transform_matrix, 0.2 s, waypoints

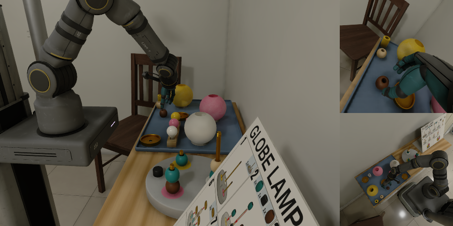R 342 284 67, -24 7 -97, 27 96 0, 47, tips 13 9 105, 18 69 105, 3 69 105. Base. Camera 479 -659 410, -12 92 -38, 99 12 -3
matrix: -0.932 0.274 -0.239 0.342 0.265 0.962 0.067 0.284 0.248 -0.001 -0.969 0.067; gripper: 0.047; thumb: 0.013 0.009 0.105; index: 0.018 0.069 0.105; middle: 0.003 0.069 0.105
base: 0.000 0.000 0.000

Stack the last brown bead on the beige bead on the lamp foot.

matrix: -0.932 0.276 -0.237 0.341 0.267 0.961 0.069 0.285 0.247 0.001 -0.969 0.063; thumb: 0.013 0.009 0.104
